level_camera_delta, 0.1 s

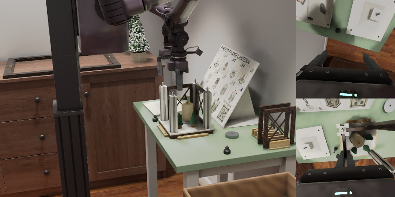R 111 521 1735, 0 100 0, 24 0 -97, 7. L 93 546 2089, 0 100 0, -90 0 -43, 110. Base. Camera 682, -1 31 95, 100 4 0

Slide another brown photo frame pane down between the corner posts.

R499501500500500500515 L500500500
